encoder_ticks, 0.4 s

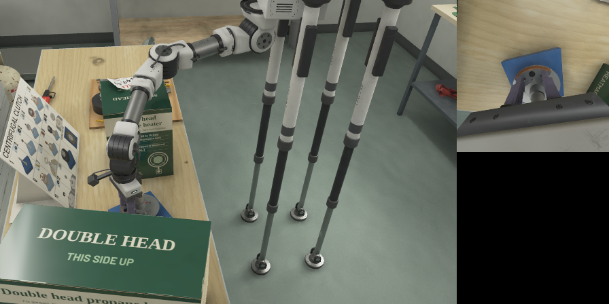R joints -20 88 -103 57 -86 78 47, 685 492 90, 2 0 -100, 50 -87 1, 36. Torso joints 676. Base. Camera 556 1378 1035, -14 -76 -64, -99 13 6
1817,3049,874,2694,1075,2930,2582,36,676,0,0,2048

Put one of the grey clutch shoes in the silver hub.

1817,3048,874,2692,1076,2930,2581,52,676,0,0,2048
